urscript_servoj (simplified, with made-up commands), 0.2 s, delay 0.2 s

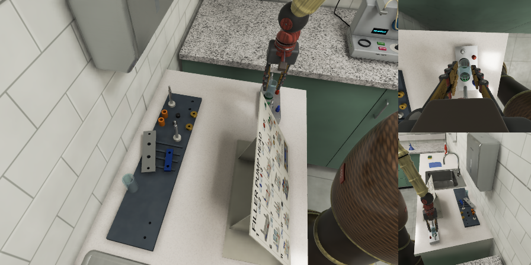R joints 31 21 37 97 -11 21 60, 468 -285 107, 1 -9 -100, -98 -18 0, 35. Torso joints 431. Base. Camera 480 479 779, 21 -56 -81, -94 -33 -1
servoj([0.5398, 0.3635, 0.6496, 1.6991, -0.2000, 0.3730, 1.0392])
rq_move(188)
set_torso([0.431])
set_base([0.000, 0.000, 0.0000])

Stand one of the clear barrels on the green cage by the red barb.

servoj([0.5426, 0.3812, 0.6556, 1.6867, -0.2060, 0.3610, 1.0426])
rq_move(199)
